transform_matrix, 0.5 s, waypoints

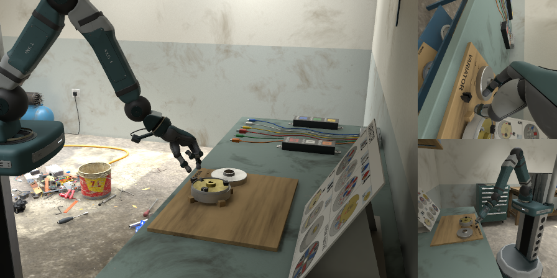R 577 75 885, 45 -40 -80, 66 75 0, 10, tips 15 29 124, 16 64 125, 6 43 74. Base. Camera 773 -1189 1382, -11 95 -31, 99 12 0
matrix: -0.602 0.662 0.446 0.577 0.529 0.750 -0.397 0.075 -0.597 -0.003 -0.802 0.885; gripper: 0.010; thumb: 0.015 0.029 0.124; index: 0.016 0.064 0.125; middle: 0.006 0.043 0.074
base: 0.000 0.000 0.000

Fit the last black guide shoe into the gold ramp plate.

matrix: -0.602 0.663 0.445 0.577 0.531 0.749 -0.396 0.076 -0.596 -0.002 -0.803 0.873; gripper: 0.011; thumb: 0.015 0.028 0.125; index: 0.016 0.065 0.125; middle: 0.006 0.044 0.075
